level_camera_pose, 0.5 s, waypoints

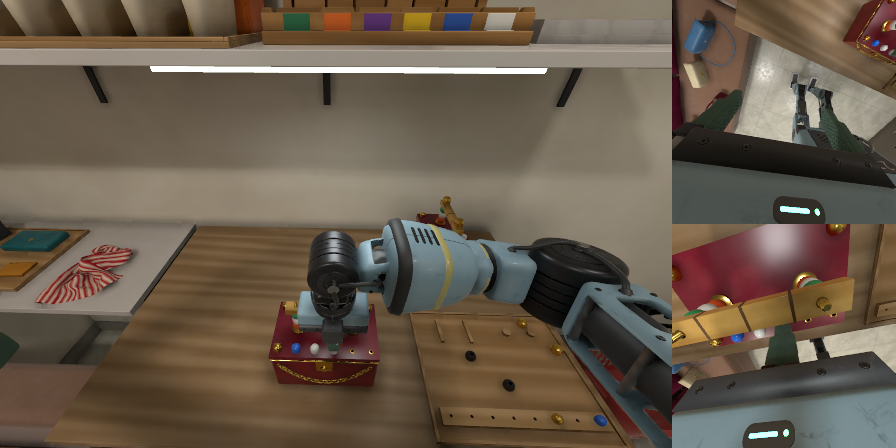R -4 476 260, 0 100 -1, 100 0 -3, 0. L -326 203 98, 0 100 0, 99 0 12, 110. Base. Head -7 37. Camera 1409, 0 60 80, 100 0 0
R499619315500600499600500497000 L419551274500600500599500512110 B500500500 E500500

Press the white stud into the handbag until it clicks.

R499622315500600499600500497000
